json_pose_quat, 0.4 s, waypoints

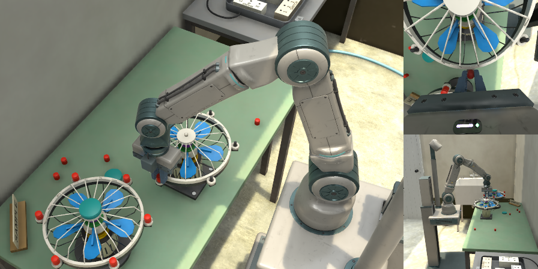R 463 128 170, 0 0 -100, -99 14 0, 16. Base. Camera 97 746 1199, 24 -59 -77, -93 -37 0
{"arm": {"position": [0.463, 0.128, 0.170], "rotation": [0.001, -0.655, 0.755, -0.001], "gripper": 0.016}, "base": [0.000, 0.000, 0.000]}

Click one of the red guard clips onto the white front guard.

{"arm": {"position": [0.464, 0.127, 0.170], "gripper": 0.031}}
